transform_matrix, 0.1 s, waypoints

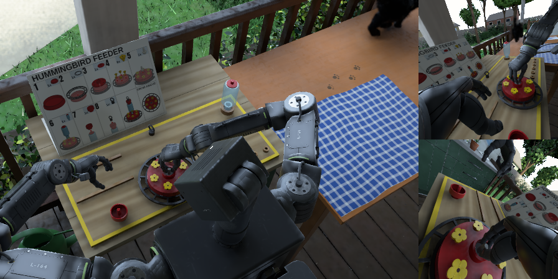R 458 -80 77, -1 5 -100, 63 78 3, 7, tips 12 29 105, 20 48 106, 5 48 105, -9 36 47, -18 35 43. L 470 127 173, -32 -39 -87, -77 64 0, 50, tips 13 -8 104, 20 -71 105, 5 -70 105, -8 -34 55, -18 -33 50. Base. Camera -196 277 1281, 47 -36 -81, -51 -85 8
right matrix: -0.780 0.625 -0.010 0.458 0.624 0.780 0.052 -0.080 0.040 0.035 -0.999 0.077; gripper: 0.007; thumb: 0.012 0.029 0.105; index: 0.020 0.048 0.106; middle: 0.005 0.048 0.105; ring: -0.009 0.036 0.047; little: -0.018 0.035 0.043
left matrix: -0.554 -0.769 -0.319 0.470 -0.666 0.639 -0.385 0.127 0.500 -0.001 -0.866 0.173; gripper: 0.050; thumb: 0.013 -0.008 0.104; index: 0.020 -0.071 0.105; middle: 0.005 -0.070 0.105; ring: -0.008 -0.034 0.055; little: -0.018 -0.033 0.050
base: 0.000 0.000 0.000

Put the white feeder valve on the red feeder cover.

right matrix: -0.781 0.625 -0.005 0.458 0.624 0.780 0.049 -0.080 0.035 0.035 -0.999 0.077; gripper: 0.009; thumb: 0.012 0.027 0.105; index: 0.019 0.049 0.106; middle: 0.005 0.049 0.105
left matrix: -0.552 -0.772 -0.317 0.470 -0.671 0.636 -0.380 0.127 0.495 0.003 -0.869 0.173; thumb: 0.012 -0.008 0.105; index: 0.020 -0.072 0.105; middle: 0.005 -0.071 0.105; ring: -0.008 -0.034 0.056; little: -0.018 -0.032 0.050
